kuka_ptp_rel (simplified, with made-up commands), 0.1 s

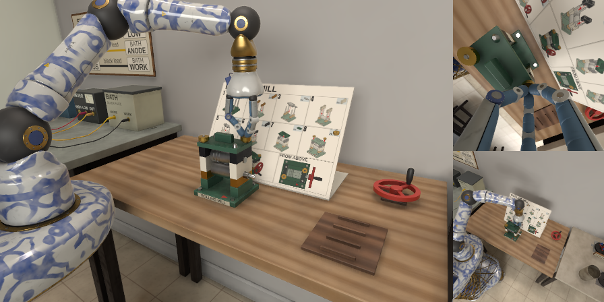R joints -9 47 -75 88 46 80 -8, 455 -285 177, 1 0 -100, 48 -88 0, 3, tips 0 -9 146, 10 4 146, -8 5 146. Torso joints 472. Base. Camera -169 -658 383, 77 54 -33, 56 -83 -4

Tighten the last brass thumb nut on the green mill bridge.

PTP_REL {A1 -0.26, A2 1.57, A3 -1.79, A4 -0.17, A5 1.73, A6 1.35, A7 10.19}
GRIP(6.3)
